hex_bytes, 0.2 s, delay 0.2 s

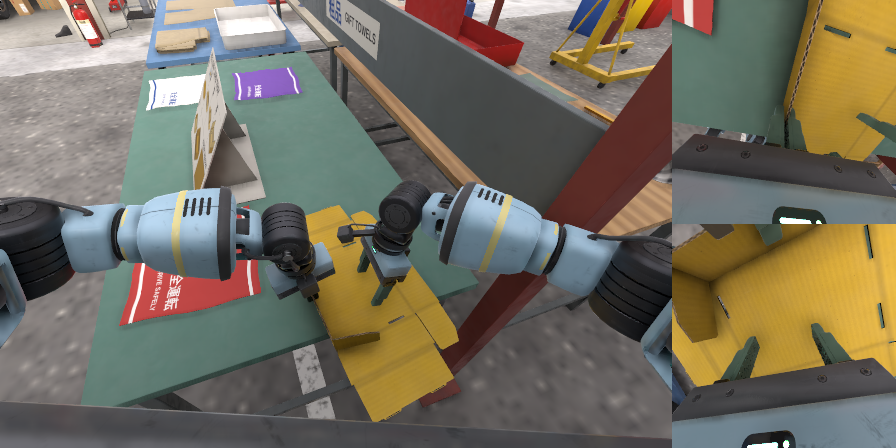R 70 553 328, -21 97 -11, -28 5 96, 74. L -50 555 304, 12 99 6, 90 -14 42, 3. Base. Camera 1395, 0 75 67, 100 0 0

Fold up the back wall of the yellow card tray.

7B67CD7C181D84A9515D480A7BE7F77FA7FD83EF64800800800
